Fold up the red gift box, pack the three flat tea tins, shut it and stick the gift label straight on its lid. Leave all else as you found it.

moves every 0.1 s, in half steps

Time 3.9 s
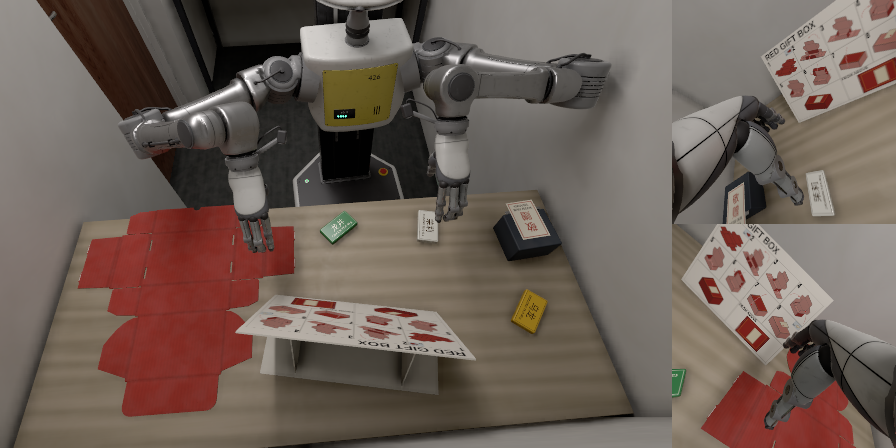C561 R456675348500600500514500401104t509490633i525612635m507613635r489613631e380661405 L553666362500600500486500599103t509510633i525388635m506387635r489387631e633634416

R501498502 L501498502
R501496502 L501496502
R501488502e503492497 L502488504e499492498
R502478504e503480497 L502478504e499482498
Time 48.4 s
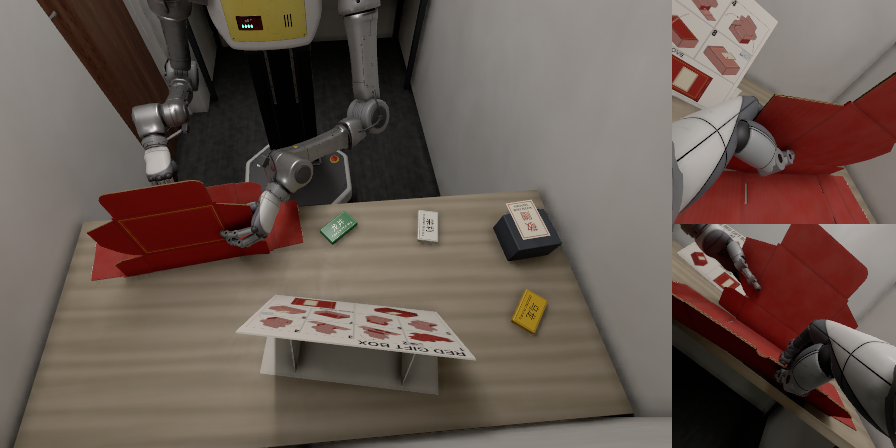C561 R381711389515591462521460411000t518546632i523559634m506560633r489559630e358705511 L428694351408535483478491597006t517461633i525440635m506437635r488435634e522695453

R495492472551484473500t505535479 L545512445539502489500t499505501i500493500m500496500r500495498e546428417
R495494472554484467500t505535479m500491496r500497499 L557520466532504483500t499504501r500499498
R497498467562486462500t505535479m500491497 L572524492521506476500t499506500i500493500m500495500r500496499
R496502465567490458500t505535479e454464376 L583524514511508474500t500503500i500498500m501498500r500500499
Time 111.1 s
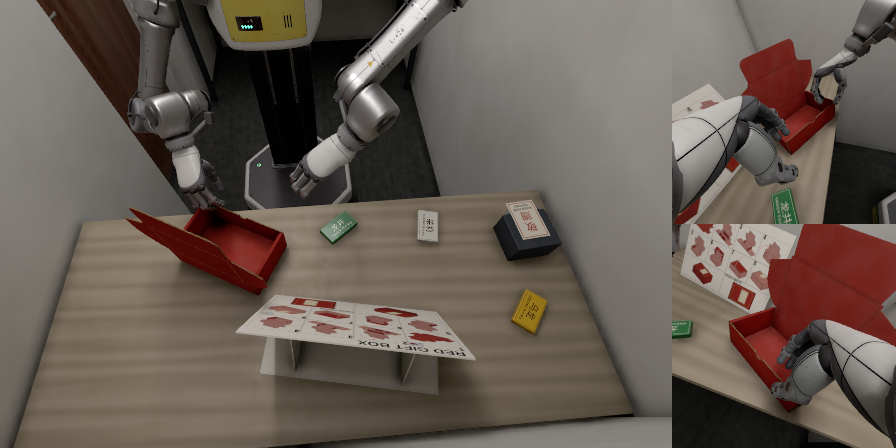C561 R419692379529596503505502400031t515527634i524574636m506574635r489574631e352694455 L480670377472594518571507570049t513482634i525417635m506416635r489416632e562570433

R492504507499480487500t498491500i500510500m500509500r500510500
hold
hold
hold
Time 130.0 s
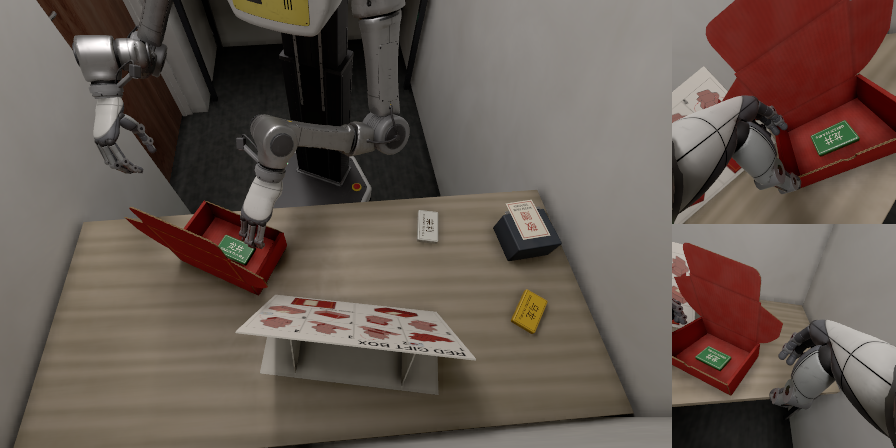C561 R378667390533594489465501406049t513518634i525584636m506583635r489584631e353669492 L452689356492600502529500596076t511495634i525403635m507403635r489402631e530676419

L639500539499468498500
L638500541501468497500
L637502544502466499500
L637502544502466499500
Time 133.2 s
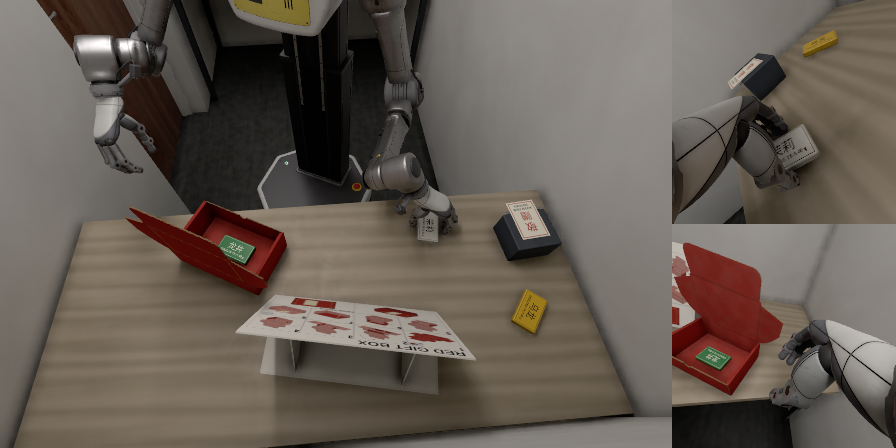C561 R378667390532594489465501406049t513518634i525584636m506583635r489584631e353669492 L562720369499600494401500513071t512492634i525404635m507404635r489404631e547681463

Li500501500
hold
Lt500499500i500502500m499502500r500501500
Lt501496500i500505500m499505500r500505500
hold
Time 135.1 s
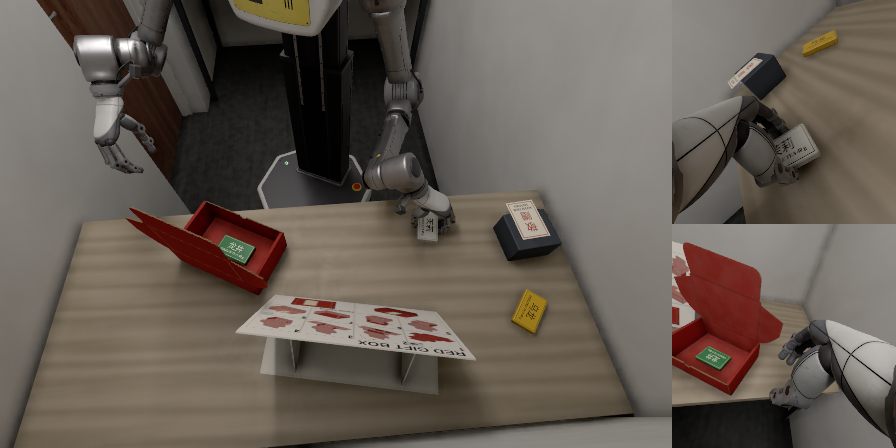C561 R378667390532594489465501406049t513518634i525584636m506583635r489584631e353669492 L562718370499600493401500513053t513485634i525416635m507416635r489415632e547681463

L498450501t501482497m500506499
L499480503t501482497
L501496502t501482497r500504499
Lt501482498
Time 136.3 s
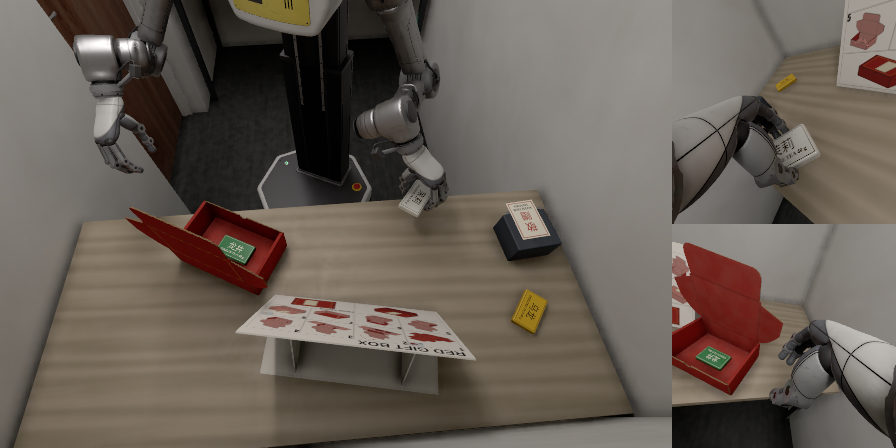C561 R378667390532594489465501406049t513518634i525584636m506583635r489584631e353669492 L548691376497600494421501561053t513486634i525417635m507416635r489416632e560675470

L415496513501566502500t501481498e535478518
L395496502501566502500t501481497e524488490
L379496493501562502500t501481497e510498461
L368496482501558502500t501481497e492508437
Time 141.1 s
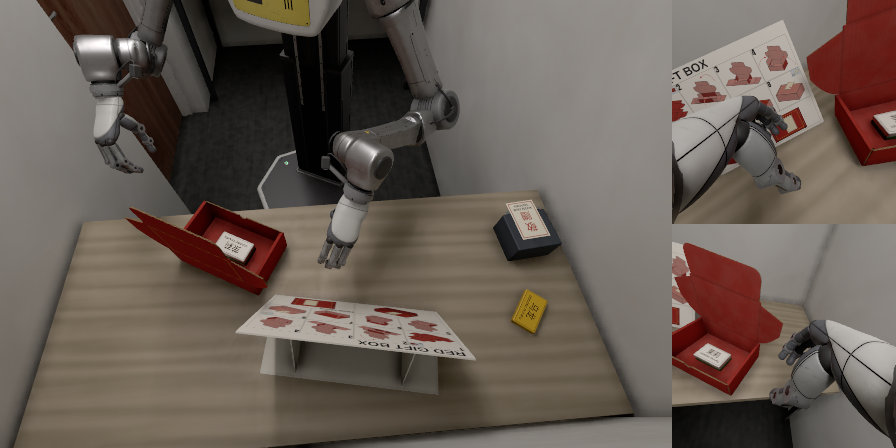C561 R378667390532594489465501406049t513518634i525584636m506583635r489584631e353669492 L495689341473596505517500599077t511496634i525403636m506402635r489402632e563668430

L629500482500482500500
L629500482499482498500
L628500480499480498500
L628500480499480498500
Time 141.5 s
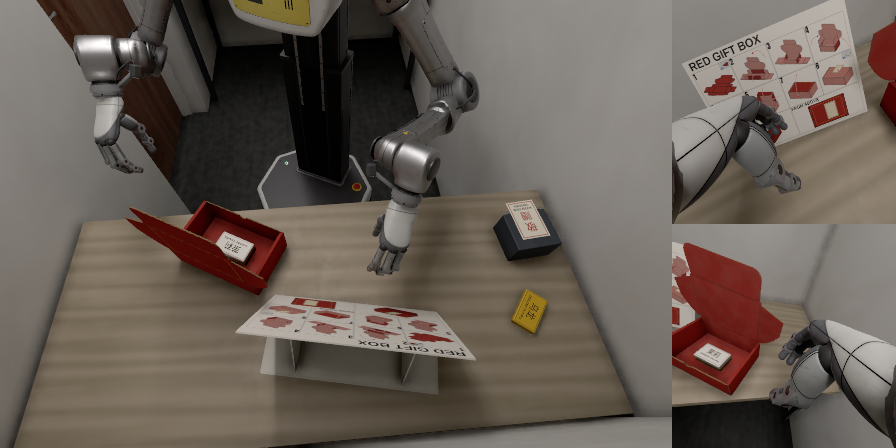C561 R378667390532594489465501406049t513518634i525584636m506583635r489584631e353669492 L523689337473596501503500600077t511496634i525403636m506402635r489402632e575662438

L627500479499480498500
L625500479499478498500
L625500477500476500500
L623502478500476500500
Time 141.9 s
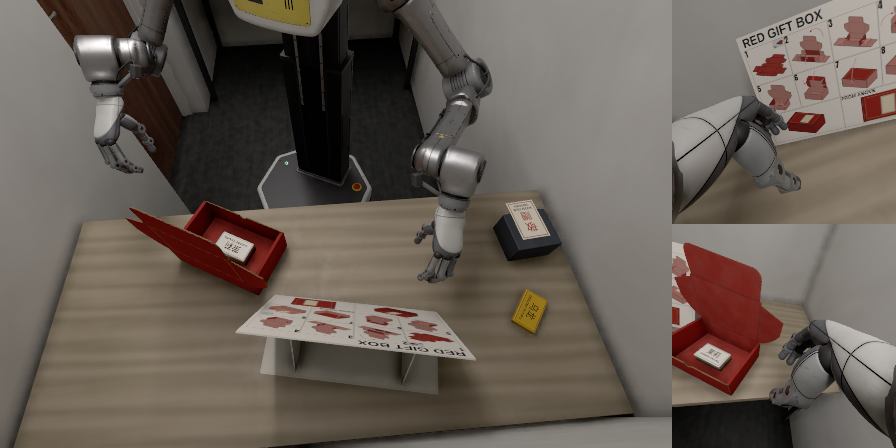C561 R378667390532594489465501406049t513518634i525584636m506583635r489584631e353669492 L550690332472596497487499599077t511496634i525403636m506402635r489402632e583657443

L622500476499476498500
L619502475499474498500
L619502473499470498500
L613502471499468498500
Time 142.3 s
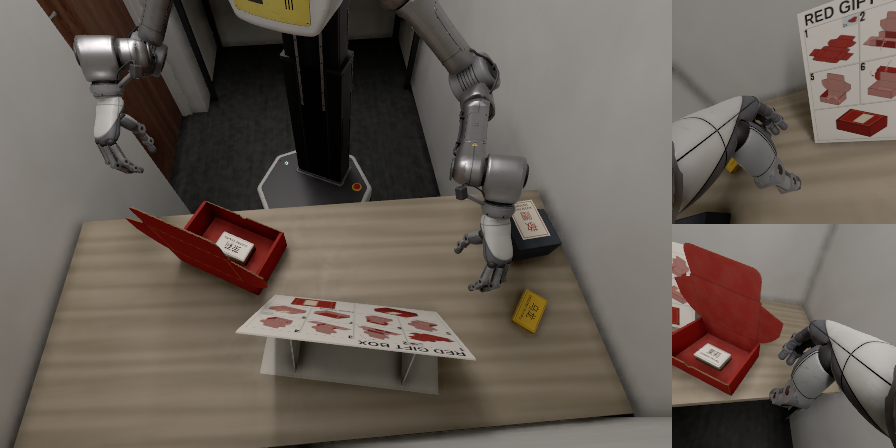C561 R378667390532594489465501406049t513518634i525584636m506583635r489584631e353669492 L576691326473596492468499595077t511496634i525403636m506402635r489402632e586653443

L612504467498464496500
L609506466498460496500
L605506462499454498500
L600512459499450498500
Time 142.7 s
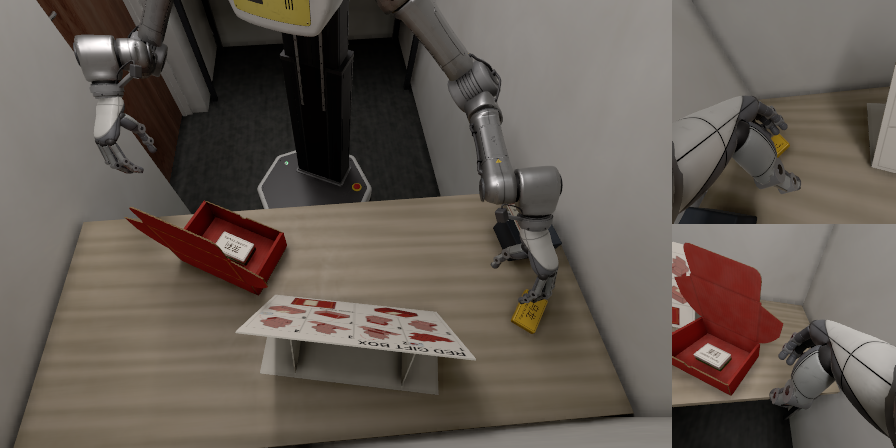C561 R378667390532594489465501406049t513518634i525584636m506583635r489584631e353669492 L599692318477596484441499581077t511496634i525403636m506402635r489402632e584653436

L593520458499450498500
L584532462498454496500
L567550468498464496500
L547562479500474496500
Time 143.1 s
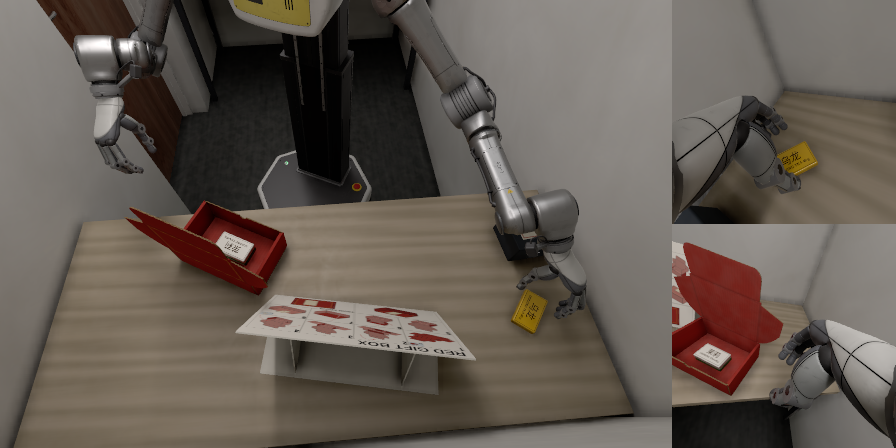C561 R378667390532594489465501406049t513518634i525584636m506583635r489584631e353669492 L617701310483596478420499560077t511496634i525403636m506402635r489402632e578653423

L521542489
L503514497499494498500
L496498502
L497496503499500498500
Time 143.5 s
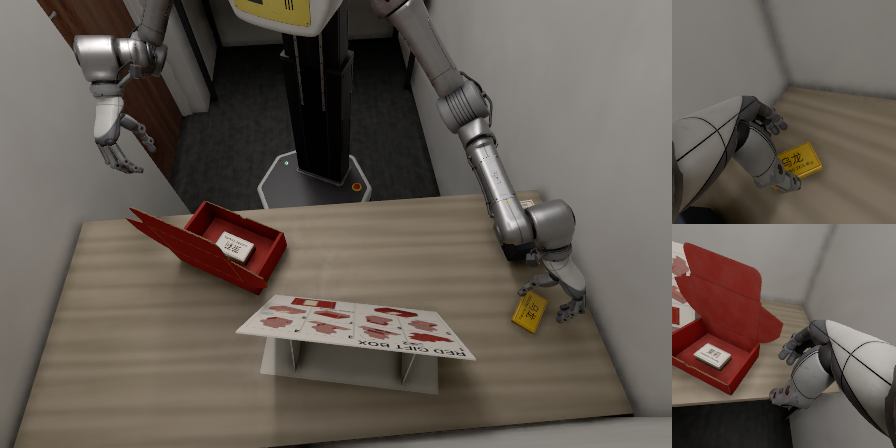C561 R378667390532594489465501406049t513518634i525584636m506583635r489584631e353669492 L619705309484596477417500556077t511496634i525403636m506402635r489402632e575654419

L496500502
L497518499
L498534501
L498542501
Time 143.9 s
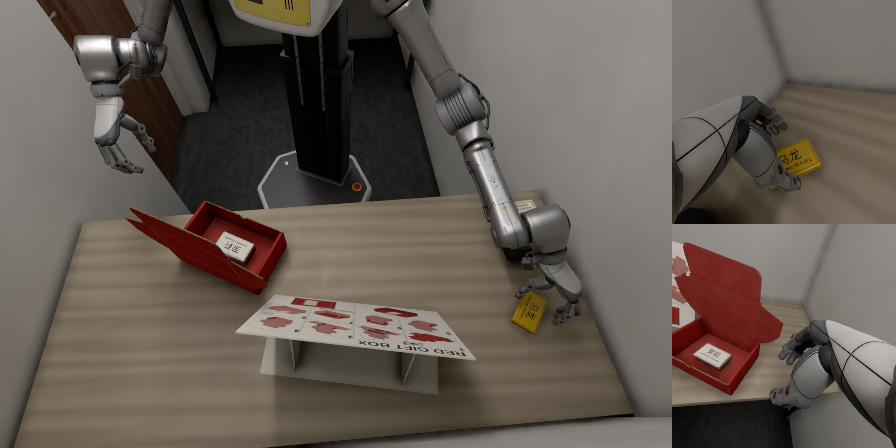C561 R378667390532594489465501406049t513518634i525584636m506583635r489584631e353669492 L618710309485596478418500557077t511496634i525403636m506402635r489402632e573655417

L499544503i500501500m500502500r500501500
L499542503i499500500m501500500r500503500
L499538503t500496500i499502500m500501500
L499524503t500500499i500501500m500501500r500500499
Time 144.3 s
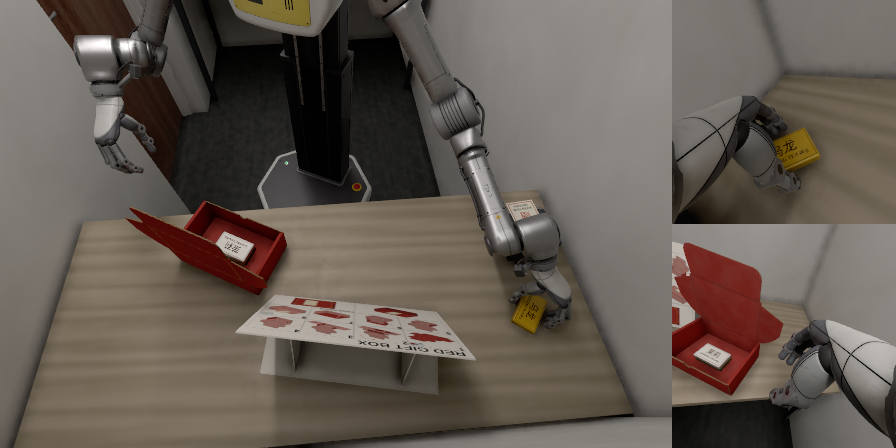C561 R378667390532594489465501406049t513518634i525584636m506583635r489584631e353669492 L619720309485596478418500557075t511494634i524404636m507403635r489405632e570656415

Lt500497500i500502500m500502500r500501500
Lt500495500i500504500m500503500
Lt500489500i500507500m500504500r500506500
Lt501484500i500509500m500506500
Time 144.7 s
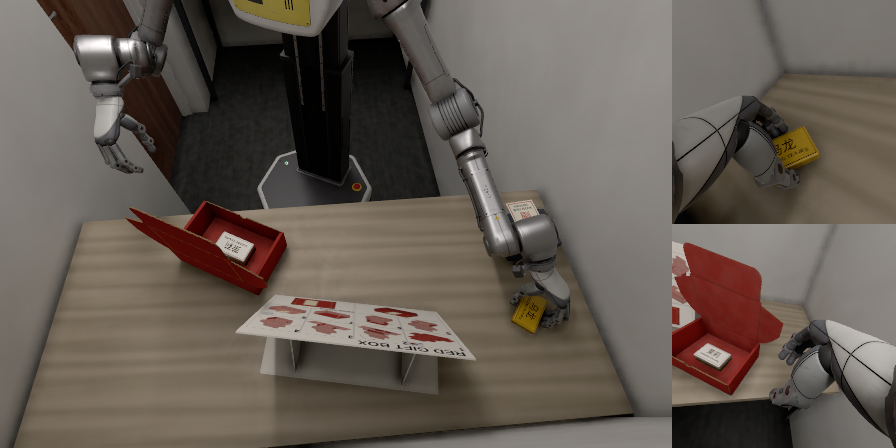C561 R378667390532594489465501406049t513518634i525584636m506583635r489584631e353669492 L619720309485596478418501557062t512487634i525410636m506407635r489407631e569656414

Lt501484499i500510500m500508500r500508500
Lt500485498i500510499m500509499r500508500
L498492501t500486497i499513498m500508499r500509500
L498462501t500485497m500508499r500502500
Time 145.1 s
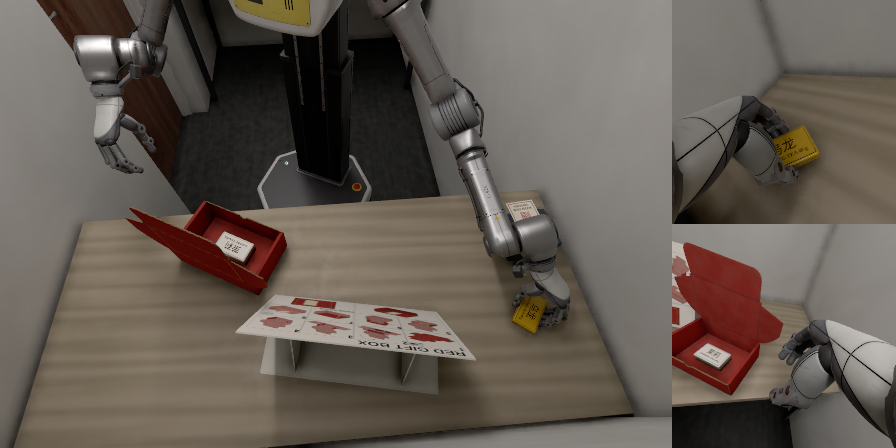C561 R378667390532594489465501406049t513518634i525584636m506583635r489584631e353669492 L618719308485596478418500557053t513483634i525414635m506413635r489414631e569656414

L499436503t501483497i499511499m500506499r500501500e525490518
L498446505t501482497i500509499r500501500
L500476504t501483497
Lt501483497i499510499
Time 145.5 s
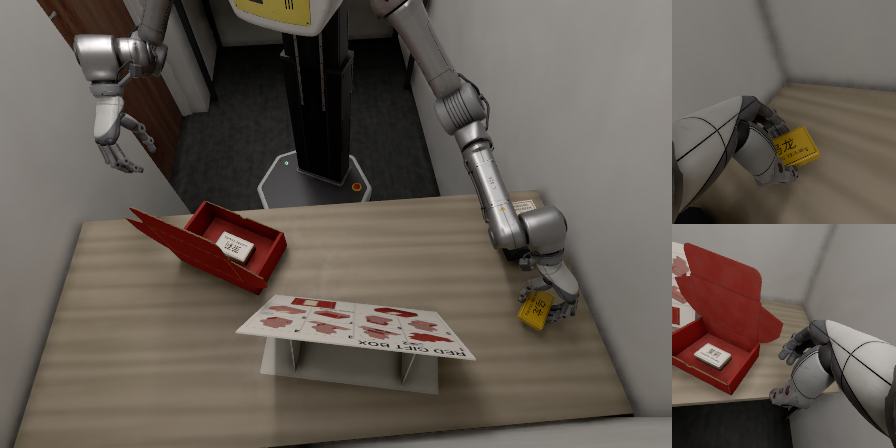C561 R378667390532594489465501406049t513518634i525584636m506583635r489584631e353669492 L618711309485596477418501557053t513483634i525414635m507414635r489413631e573655417

Lt501483497
Lt501483498
Lt501483498
L498494505t501483498
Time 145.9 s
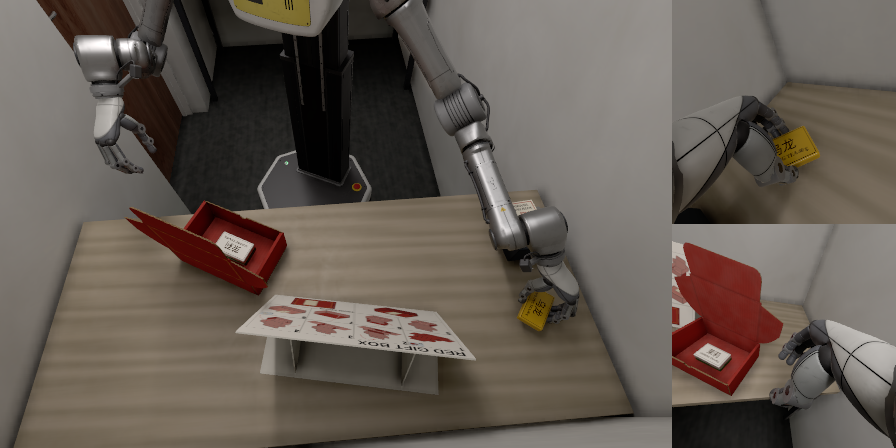C561 R378667390532594489465501406049t513518634i525584636m506583635r489584631e353669492 L618711309485596478418500557053t513483634i525414635m507414635r489413631e573654417

L497494503t501483497
Lt501483497
Lt501483497
Lt501483497
Lt501483497
L490466508498504501500t501483497
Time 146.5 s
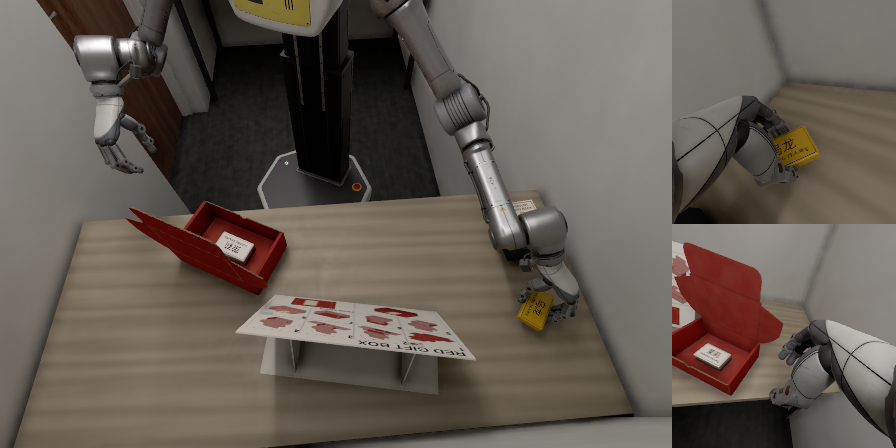C561 R378667390532594489465501406049t513518634i525584636m506583635r489584631e353669492 L618711308485596478418500557053t513483634i525414635m507414635r489413631e573655417

L474416515498512501500t501483497
L447394528500526500500t501483498
L414408544500542500500t501483498
L390440553500554500500t501483498e543492575
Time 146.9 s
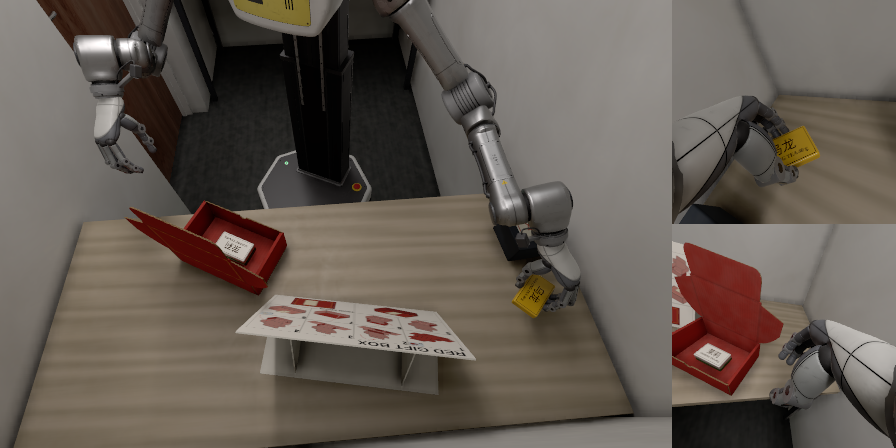C561 R378667390532594489465501406049t513518634i525584636m506583635r489584631e353669492 L608694314482596480429501570053t513483634i525414635m507414635r489413631e580654429

L377470554500560500500t501483497e539490569
L370488553503558501500t501483497
L367494550503550503500t501483497
L365496544502544504500t501483497
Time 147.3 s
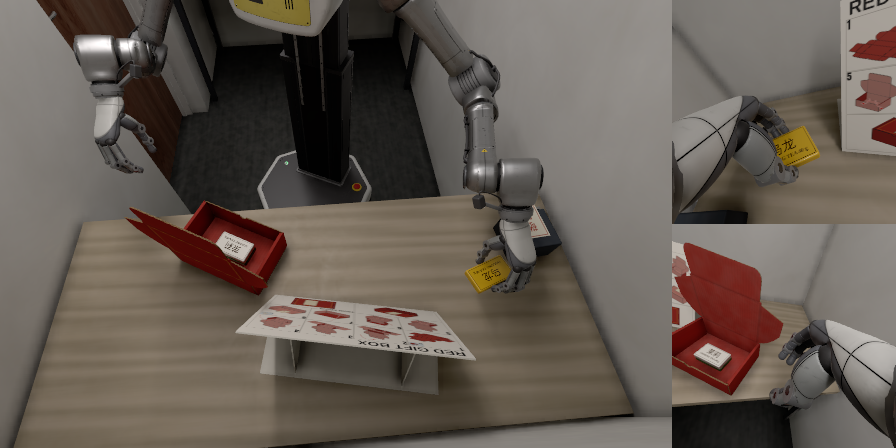C561 R378667390532594489465501406049t513518634i525584636m506583635r489584631e353669492 L581690324477597489461501592053t513483634i525414635m507414635r489413631e586653442

L361496539501540502500t501483497
L362496537501534502500t501483497
L361496535501530502500t501483497
L360496533501528502500t501483497
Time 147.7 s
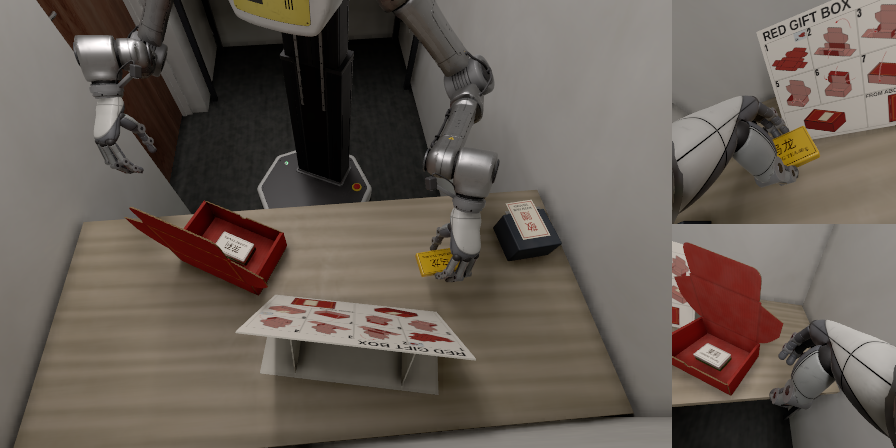C561 R378667390532594489465501406049t513518634i525584636m506583635r489584631e353669492 L552690332475597495485501599053t513483634i525414635m507414635r489413631e583657444

L361496530501526502500t501483498
L361496529501524502500t501483498
L360496527501524502500t501483498
L363494525501522502500t501483497
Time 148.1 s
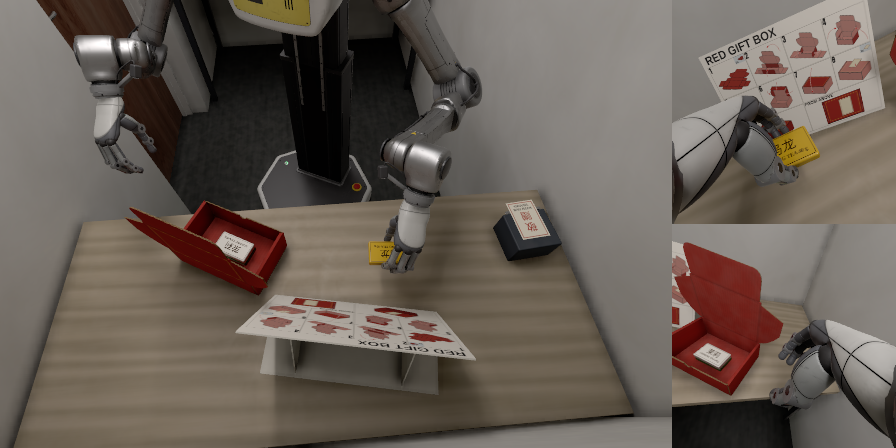C561 R378667390532594489465501406049t513518634i525584636m506583635r489584631e353669492 L527690337474597500500501600053t513483634i525414635m507414635r489413631e576662440

L363496525501520502500t501483497
L366496526501520502500t501483497
L365496524501520502500t500483497
L367496524501518502500t500483497
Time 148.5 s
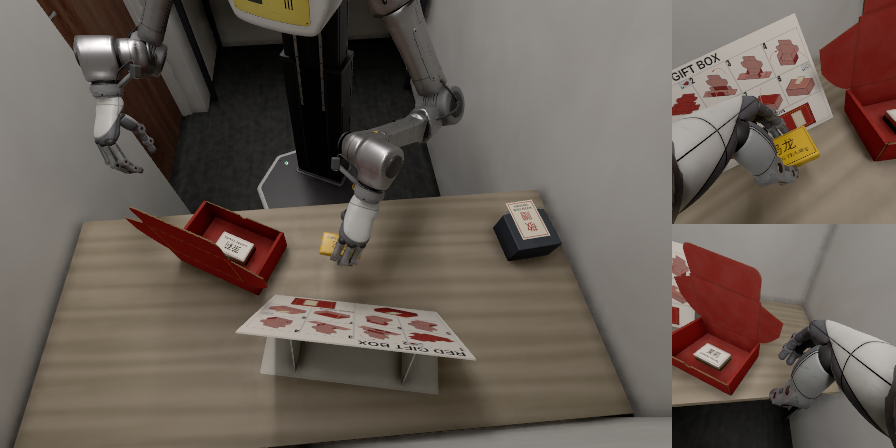C561 R378667390532594489465501406049t513518634i525584636m506583635r489584631e353669492 L495689342474596504517500599053t513483634i525414635m507414635r489413631e564668432

L367498524501518502500t500483497
L368498526500518500500t500483497
L370496525498516501500t500483497
L373498523499516503500t500483497
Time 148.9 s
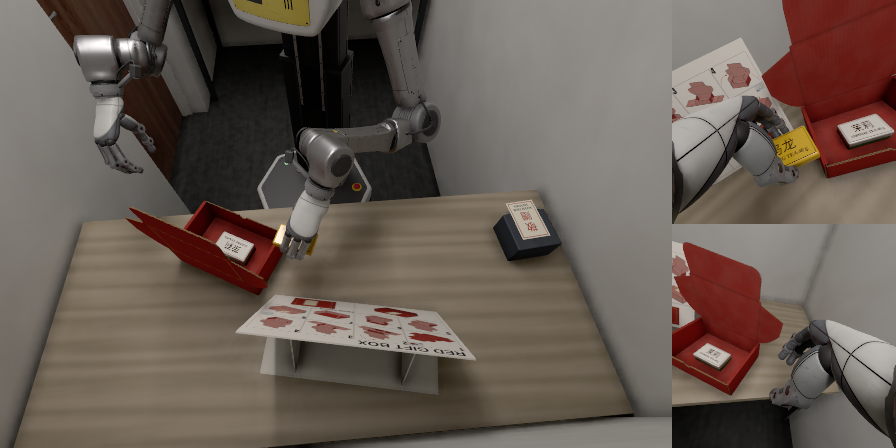C561 R378667390532594489465501406049t513518634i525584636m506583635r489584631e353669492 L470689346475597507527500596053t513483634i525414635m507414635r489413631e548673423

L373498523501516502500t500483497r500502499
L375500523500516500500t500483497
L377502522500514500500t500483497
L388516522501510502500t500483498m500505500
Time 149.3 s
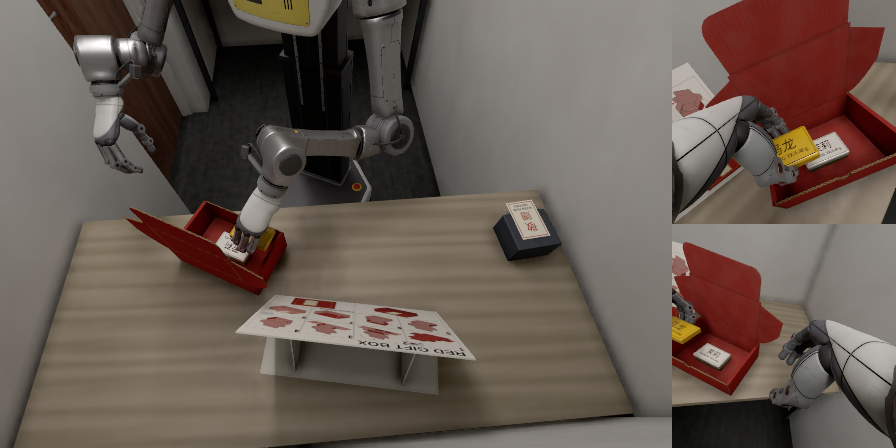C561 R378668390532594489465501406049t513518634i525584636m506583635r489584631e353669492 L443690351476597510538500592053t513483634i525414635m507414635r489413631e530675417

L404536519t500483498
L432558514t500483497e454508510
L463578509t500483497
L489580505t500483497
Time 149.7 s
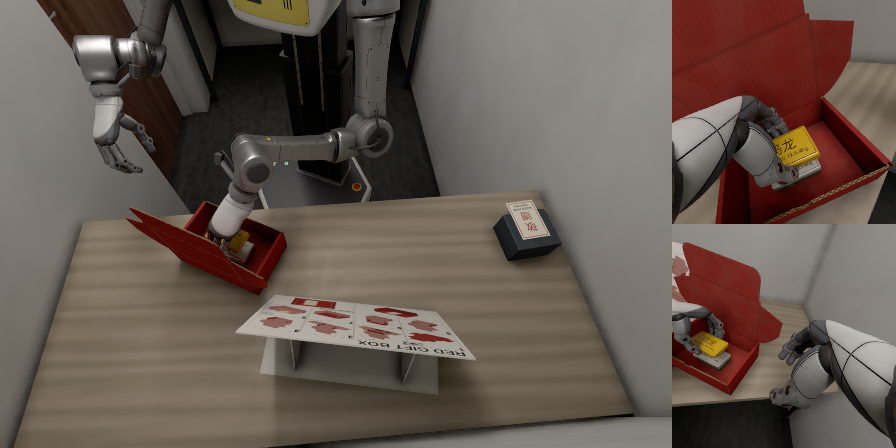C561 R378668390532594489465501406049t513518634i525584636m506583635r489584631e353669492 L424701354476596512541499591053t513483634i525414635m507414636r489413631e519676418

L503568501t500483498m500505499
L505544502498500501500t500491499i500505499m500502499r500501500
L505520502t500500499i500501500m500501500r500500501
Lt500501500i500499500m500499500r500499500
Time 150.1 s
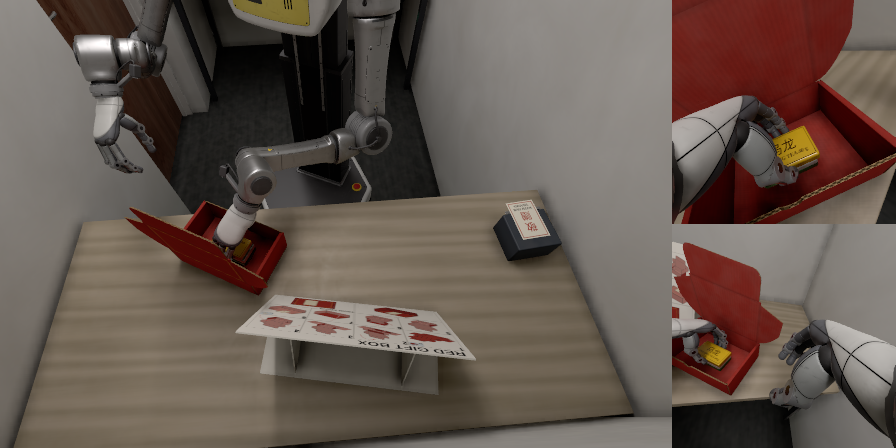C561 R378667390532594489465501406049t513518634i525584636m506583635r489584631e353669492 L424711354476596511542500591054t513484634i525414635m507413635r489413631e519678421

Li500499500r500499500
Li500499500m500499500r500499499
Lt500501500i500499500m500498500r500498500
Lt499505500i500495500m500495500r500495500
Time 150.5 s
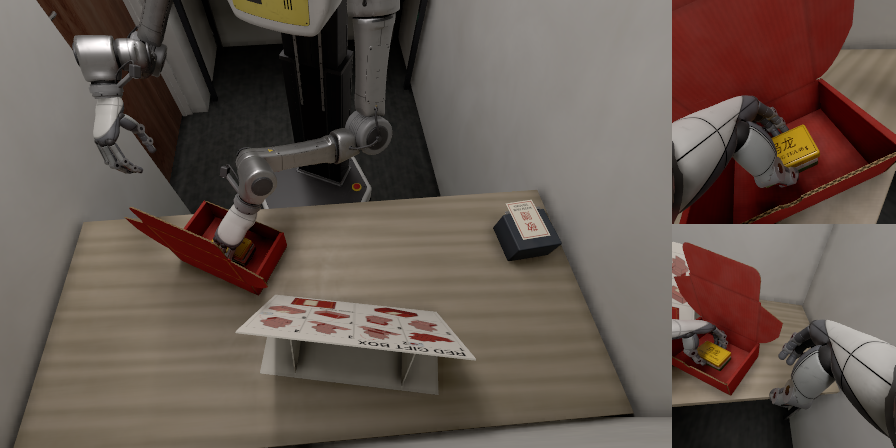C561 R378668390532594489465501406049t513518634i525584636m506583635r489584631e353669492 L424712354476596511541500591058t513486634i525412635m507411635r489411631e519678422

Lt499507500i500494500m500495500r500495500
Lt499504500i500496500m500497500r500497500
Li500499500
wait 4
L502500499
hold
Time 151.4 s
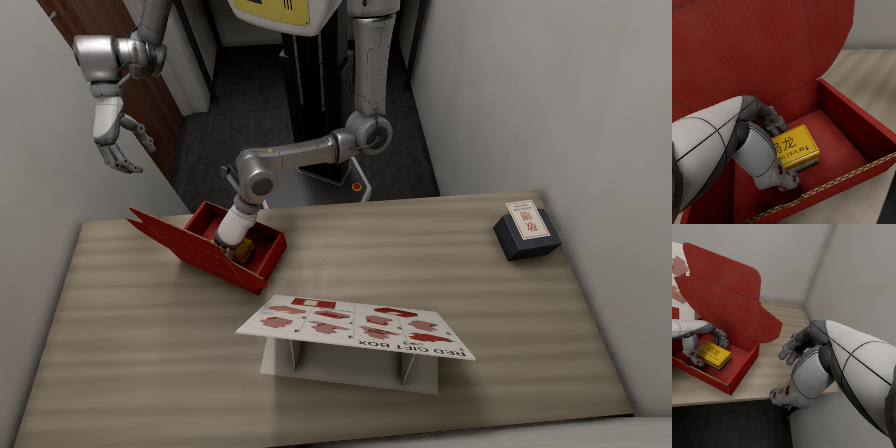C561 R378667390532594489465501406049t513518634i525584636m506583635r489584631e353669492 L424712354476596511541500591067t512491634i525407635m507407635r489407631e519678422

hold
L503498501
hold
R502496495t500502500i500498500m500498500r500498500 L503490501t500498500i500502500m500502500r500502500
R499486460500502500500t500505500m500499500r500497500 L506450500t500497500m500501500r500503500
R496474420499504498500t501512498i500494499m500497499r500495500 L514406498t500492500i500505500m500502500r500505500
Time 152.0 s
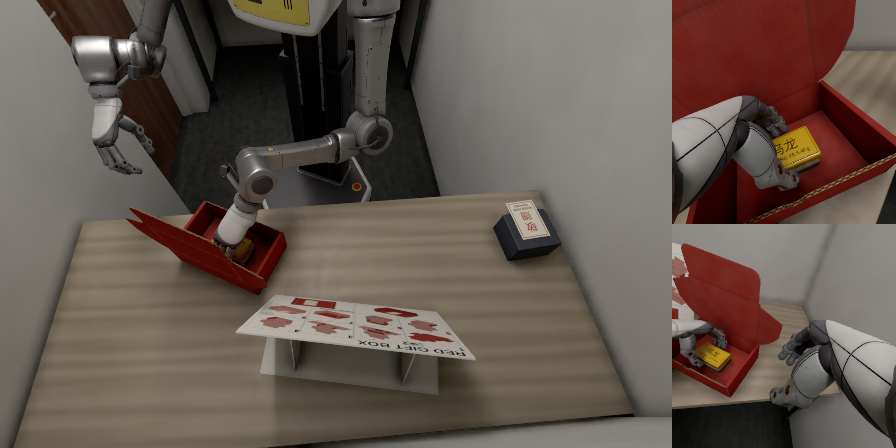C561 R378667387533594489465501406046t514520634i524583636m506582635r489583631e353668488 L425708354476596511541500591065t512490634i525408635m507408635r489408631e519677421

R495470396499506498500t501503500i500497500m500498500r500498500 L527388498t500497500i500503500m500503500r500502500
R496472394499506498500t500501500i500495500m500496500r500496500 L540390497t501496500i500505500m500505500r500504500e520480459
R499478397499506498500t500499501i500496501m500496501r500496500 L560398499498500496500t500497500i500504500m500505500r500504500e532478461
R504486399497506497500t500503500i500495500m500496500r500495500 L577406499t501496500i500505500m500505500r500505500e542478466
